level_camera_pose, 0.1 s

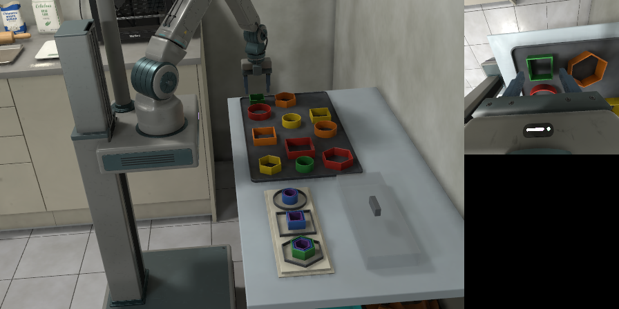R 43 886 1904, 0 100 -1, 100 0 5, 70. Base. Camera 949, -3 52 85, 100 6 0
R511722726500600499600500505070 B500500500

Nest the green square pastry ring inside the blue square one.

R510725726500600499600500505070
